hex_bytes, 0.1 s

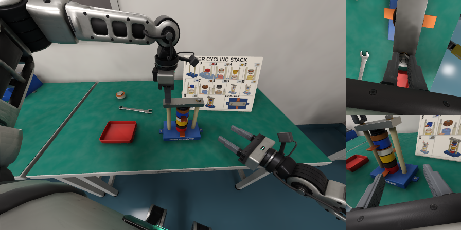R 205 356 246, -60 18 78, 80 0 61, 68. L -18 272 354, 0 100 0, -4 0 -100, 16. Base. Head 17 46. Camera 490, 0 72 70, 100 0 0

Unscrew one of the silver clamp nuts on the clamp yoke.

80080080080080080061B8008008007FF7FE577FF9800800800800800
